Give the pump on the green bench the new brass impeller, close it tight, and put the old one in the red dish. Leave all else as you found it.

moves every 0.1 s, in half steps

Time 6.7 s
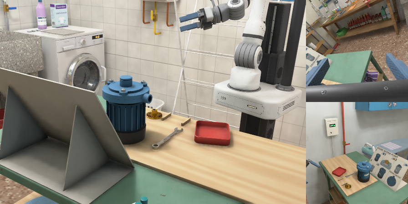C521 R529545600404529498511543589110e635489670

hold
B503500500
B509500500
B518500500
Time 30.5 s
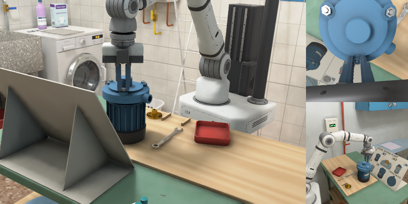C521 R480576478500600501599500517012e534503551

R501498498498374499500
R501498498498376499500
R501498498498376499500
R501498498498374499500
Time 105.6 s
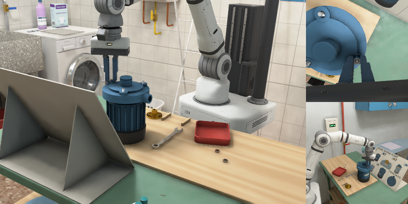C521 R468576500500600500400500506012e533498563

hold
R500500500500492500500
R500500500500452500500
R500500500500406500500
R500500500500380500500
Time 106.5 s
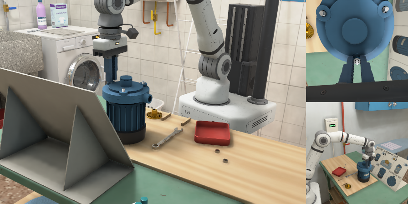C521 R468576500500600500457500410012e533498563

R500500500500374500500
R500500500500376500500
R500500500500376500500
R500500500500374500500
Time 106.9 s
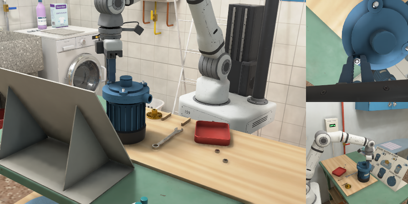C521 R468576500500600500542500409012e533498563

R500500500498374499500
R500500500498374499500
R500500500500376500500
R501500498500376500500
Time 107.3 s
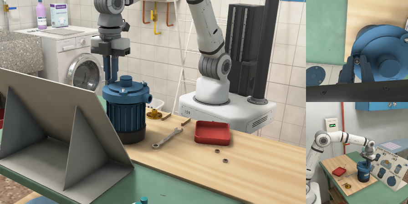C521 R468576500500600500597500474012e533498563

R501500498500376500500
R501500498500374500500
R501500498498374499500
R501500498498374499500
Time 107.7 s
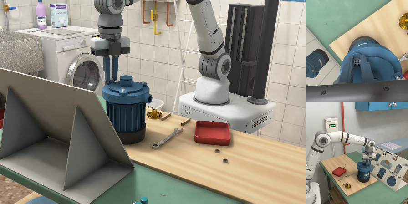C521 R468576500500600501582500557012e533498563

R501500498498376499500
R501500498500376500500
R501500498500374500500
R501500498498374499500
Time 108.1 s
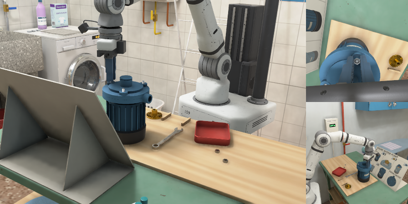C521 R468576500500600501509499600012e533498563

R501500498498382499500
R500500500498424499500
R500500500500468500500
hold
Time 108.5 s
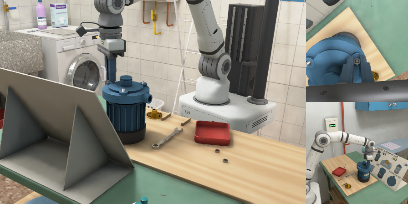C521 R468576500500600500455500589012e533498563

hold
R500500500500500500510
R500500500500500500509
hold
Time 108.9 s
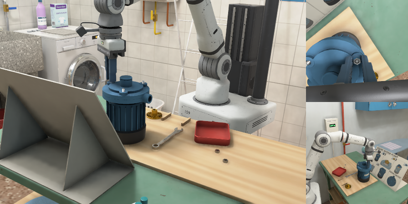C521 R468576500500600500454500589021e533498563

hold
R502500501500508500500
R502500501500550500500
R500500500500594500500
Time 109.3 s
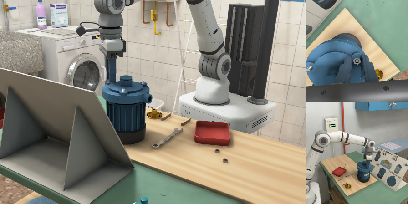C521 R468576500500600500466500594021e533498563

R500500500500618500500
R500500500500624500500
R500498500500626500500
R500498500500626500500
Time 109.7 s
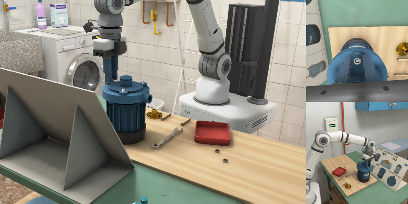C521 R468576500500600500557500582021e533498563

R500500500502624501500
R502500501502624501500
R502500501500626500500
R500498500500626500500
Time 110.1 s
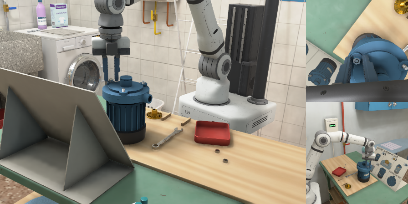C521 R468576500500600500600500509021e533497563

R500500500500626500500
R500500500500624500500
R500500500500624500500
R500498500500626500500
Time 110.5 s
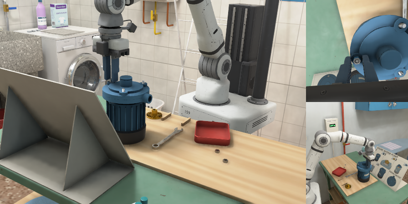C521 R468576500500600500571500430021e533498563

R500500500500626500500
R500500500500624500500
R502500501500624500500
R500500500500626500500
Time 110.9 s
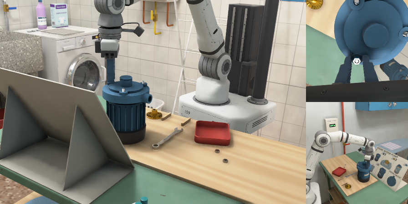C521 R468576500500600500492500400021e533498563

R500500500500626500500
R500498500500626500500
R500500500500624500500
R500500500500624500500
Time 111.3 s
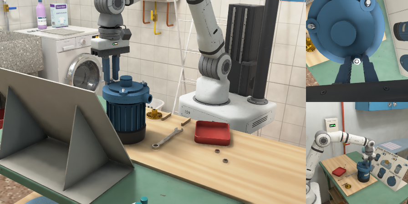C521 R468576500500600500419500442021e533498563

R500500500500624500500
R500498500500618500500
R502498501500578500500
hold
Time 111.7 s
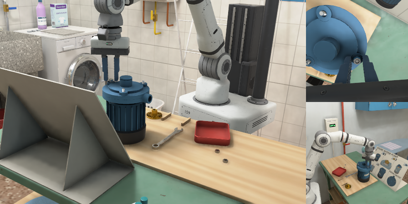C521 R468576500500600500400500505021e533498563

R500500500
hold
hold
R500500500500500500479
hold
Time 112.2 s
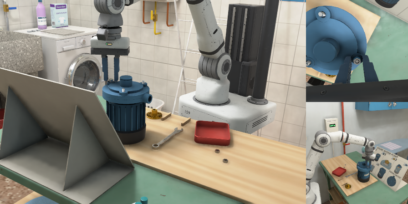C521 R468576500500600500400500505021e533498563

hold
hold
hold
hold
R500500500500474500500
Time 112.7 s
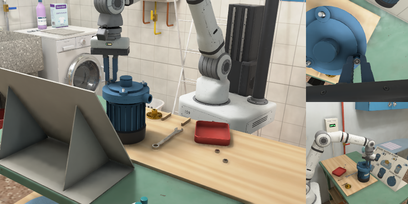C521 R468576500500600500400500505012e533498563

R500500500500428500500
R500500500499392502500
R500500500499378502500
R500498500500374500500
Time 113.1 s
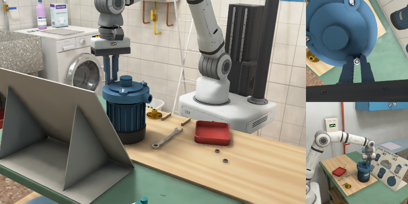C521 R468576500500600500416500445012e533497563

R500498500500374500500
R500500500500374500500
R500500500498376499500
R500500500498376499500
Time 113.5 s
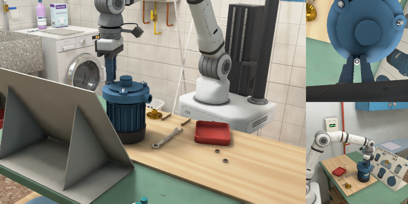C521 R468576500500600500478500402012e533498563

R500500500500376500500
R500500500500374500500
R500500500500374500500
R500500500498374499500
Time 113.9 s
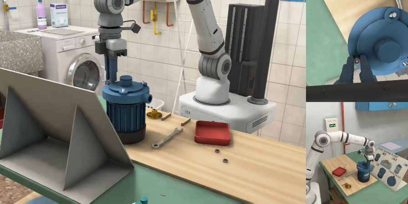C521 R468576500500600500569500428012e533498563

R500500500498374499500
R501500498498376499500
R501498498500376500500
R501498498500374500500
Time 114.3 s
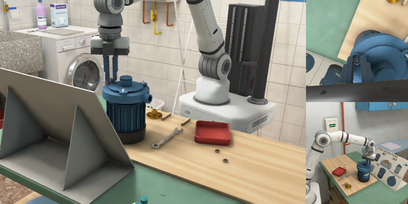C521 R468576500500600501600500506012e533498563

R501498498498374499500
R501498498498374499500
R501498498498376499500
R501498498498376499500
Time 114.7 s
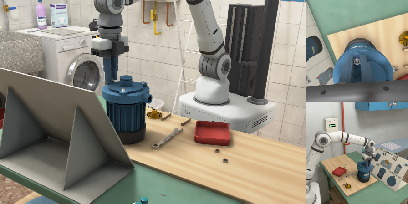C521 R468576500500600501559499581012e533498563

R501498498498376499500
R501498498498374499500
R503500499498374499500
R503500499500400500500
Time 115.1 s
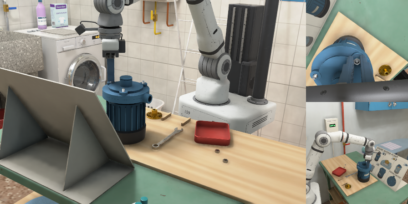C521 R468576500500600500476500597012e533498563

R503500499500448500500
hold
R502500501498498499500
hold
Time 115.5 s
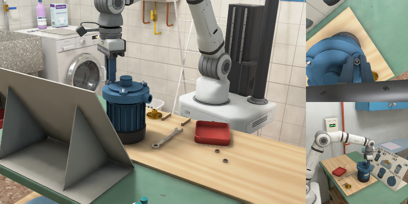C521 R468576500500600500454500589012e533498563

hold
R502500501500502500510
R502500501500502500509
hold
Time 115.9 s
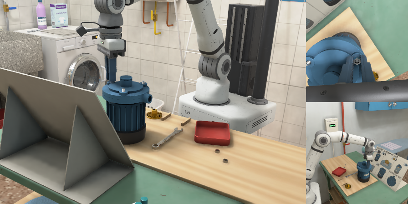C521 R468576500500600500455500589014e533497564

hold
R500498500500508500500
R500498500500548500500
R500500500500592500500
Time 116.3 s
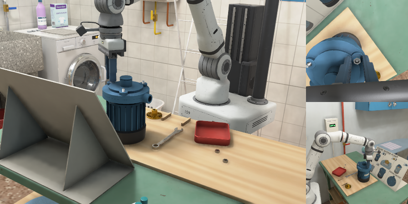C521 R468576500500600500466500594021e533497564

R500500500500618500500
R500500500500624500500
R500498500500626500500
R500500500501626498500
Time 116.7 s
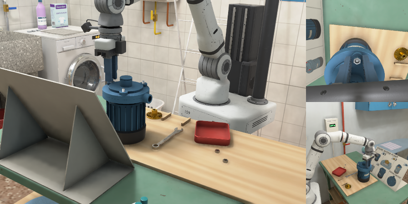C521 R468576500500600500547500588021e533497564

R500500500501626498500
R500500500501626498500
R500498500502624501500
R500500500502624501500
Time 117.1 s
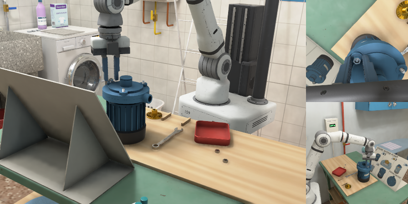C521 R468576500500600500598500520021e533498563

R500500500500626500500
R502500501500626500500
R502498501500626500500
R500500500500624500500
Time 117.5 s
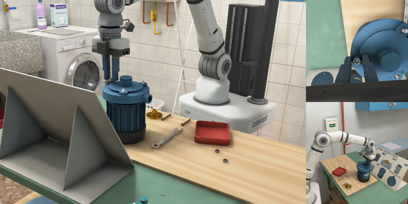C521 R468576500500600500578500438021e533497563

R500500500500624500500
R500500500500624500500
R500498500500626500500
R500500500500626500500
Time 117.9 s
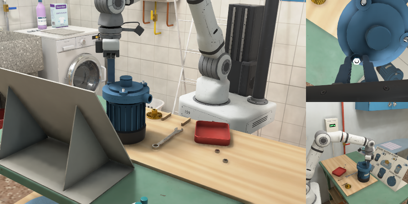C521 R468576500500600500503500400021e533497563

R500500500500626500500
R500500500500624500500
R500498500500624500500
R500500500500626500500
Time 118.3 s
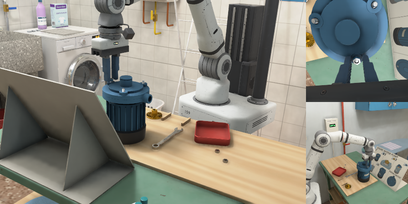C521 R468576500500600500425500433021e533497563

R502500501500626500500
R502500501500616500500
R500498500500576500500
R500500500500532500500
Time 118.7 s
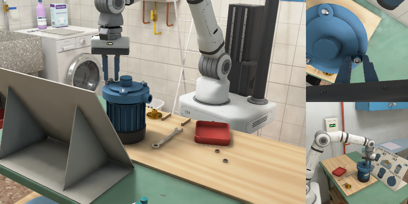C521 R468576500500600500400500503021e533497563

R500500500
hold
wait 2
R500500500500500500479
hold
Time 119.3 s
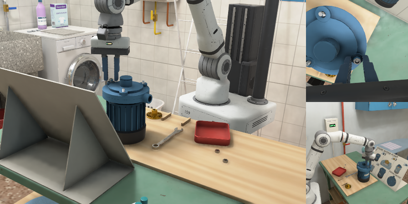C521 R468576500500600500400500505019e533497563

hold
hold
R500500500500492500500
R500500500500452500500
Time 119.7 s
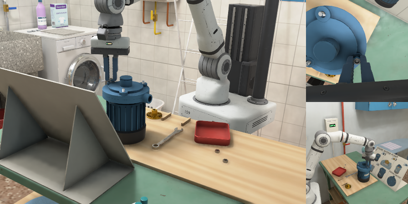C521 R468576500500600500400500504012e533497563

R500500500500406500500
R500500500500380500500
R500500500500376500500
R500500500498376499500
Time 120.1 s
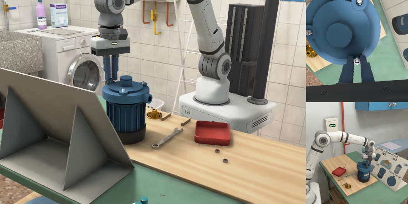C521 R468576500500600500423500436012e533497563

R500500500498376499500
R500500500500374500500
R500500500500374500500
R500500500500374500500
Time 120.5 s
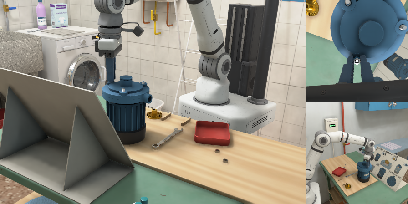C521 R468576500500600500500500400012e533497564

R500500500500376500500
R500500500500376500500
R500500500500374500500
R500500500500374500500
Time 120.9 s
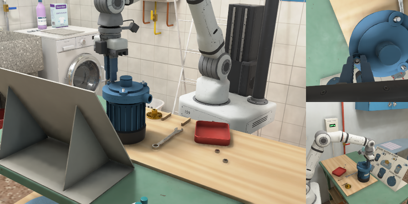C521 R468576500500600500576500436012e533498563

R500500500500374500500
R500500500498376499500
R501500498498376499500
R501500498500376500500
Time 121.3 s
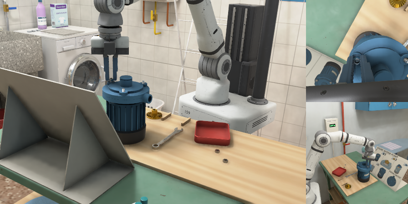C521 R468576500500600500599500517012e533498563

R501500498500374500500
R501500498500374500500
R501500498498374499500
R501500498498376499500
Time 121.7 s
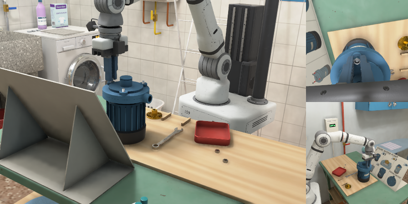C521 R468576500500600501550500587012e533498563

R500500500498376499500
R500500500500374500500
R500500500500382500500
R500500500500424500500
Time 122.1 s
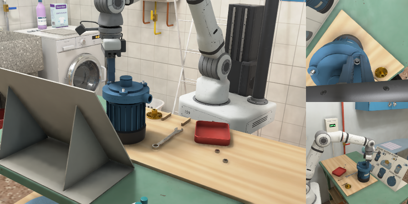C521 R468576500500600501477499597012e533498563

R500500500498468499500
hold
hold
hold
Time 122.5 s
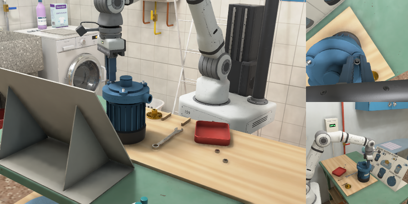C521 R468576500500600500454500589012e533498563

R500486500
R500470500500502500500
R500444500500506500500
R506428499500506500500
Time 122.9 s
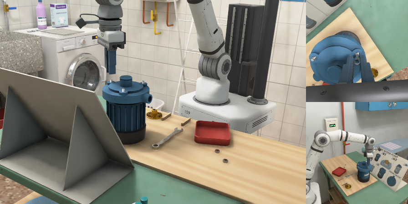C521 R468568500500600500457500590012e534497564

R524422492
R550432483502498501500
R576464471502492501500
R595500465500488500500
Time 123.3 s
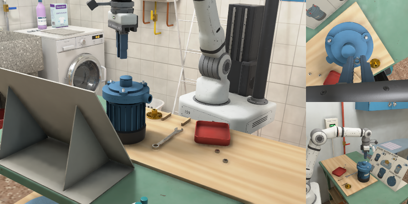C521 R477557497499600500455499589012e540495566

R602526462498486499500
R602534462498486499500
R599538462501486498500
R598540464501486498500
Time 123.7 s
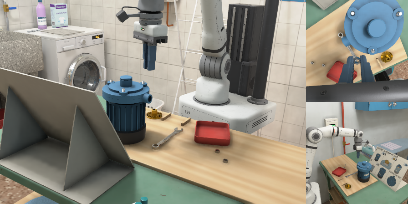C521 R500565488500600501446499584012e548492566

R598542464500484500500
R600542465498484499500
R598542464498484499500
R596542463498484499500
